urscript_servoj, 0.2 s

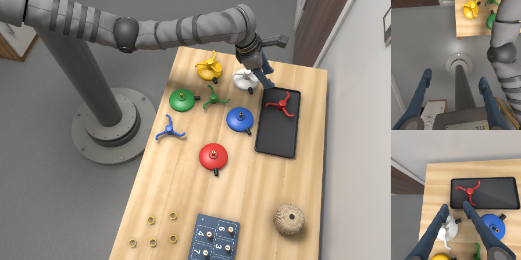R joints 54 -9 17 63 133 104 137, 784 -239 98, 48 1 -88, 0 -100 -1, 38. L joints 114 18 -83 115 -100 113 -140, 340 -4 327, 0 0 -100, -37 -93 0, 124. Camera 619 -812 874, -6 43 -90, 100 7 -3
servoj([0.9470, -0.1648, 0.2941, 1.0992, 2.3166, 1.8080, 2.3957]) # right
rq_move(176) # right
servoj([1.9979, 0.3228, -1.4552, 2.0131, -1.7453, 1.9735, -2.4422]) # left
rq_move(0) # left

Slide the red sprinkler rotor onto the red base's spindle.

servoj([1.0299, -0.1179, 0.3756, 0.8934, 2.3888, 1.5226, 2.5420]) # right
